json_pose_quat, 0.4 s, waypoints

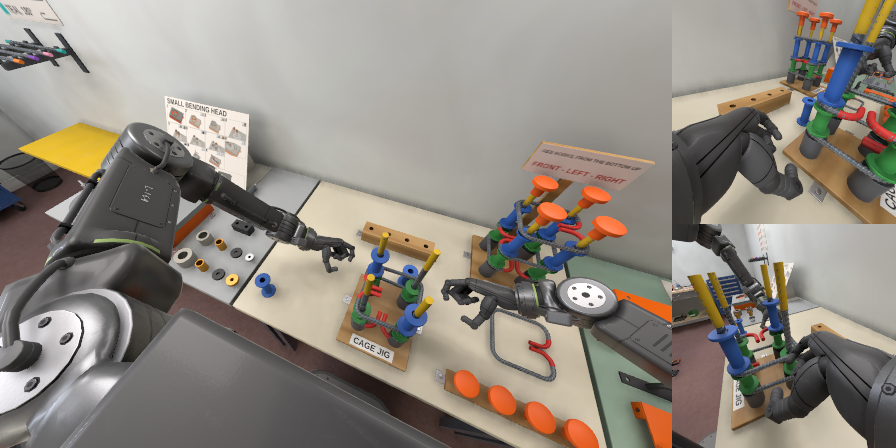R 365 -132 159, -57 47 -67, 63 77 1, 23, tips 13 15 91, 13 64 92, 5 37 62, -8 34 56, -18 33 50. L 411 129 79, -38 -66 -65, -87 50 0, 23, tips 13 -14 91, 14 -64 91, 5 -36 62, -9 -34 55, -18 -32 50. Base. Camera 124 30 642, 58 25 -78, 40 -92 0
{"right": {"position": [0.365, -0.132, 0.159], "rotation": [0.380, -0.307, -0.862, -0.139], "gripper": 0.023, "thumb": [0.013, 0.015, 0.091], "index": [0.013, 0.064, 0.092], "middle": [0.005, 0.037, 0.062], "ring": [-0.008, 0.034, 0.056], "little": [-0.018, 0.033, 0.050]}, "left": {"position": [0.411, 0.129, 0.079], "rotation": [0.360, 0.454, -0.788, 0.208], "gripper": 0.023, "thumb": [0.013, -0.014, 0.091], "index": [0.014, -0.064, 0.091], "middle": [0.005, -0.036, 0.062], "ring": [-0.009, -0.034, 0.055], "little": [-0.018, -0.032, 0.050]}, "base": [0.000, 0.000, 0.000]}

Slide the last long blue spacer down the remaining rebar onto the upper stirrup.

{"right": {"position": [0.431, -0.104, 0.142], "rotation": [0.378, -0.346, -0.844, -0.159], "little": [-0.017, 0.032, 0.050]}, "left": {"position": [0.370, 0.193, 0.055], "rotation": [0.370, 0.330, -0.857, 0.139], "index": [0.014, -0.063, 0.091], "middle": [0.005, -0.036, 0.063], "little": [-0.017, -0.032, 0.049]}}
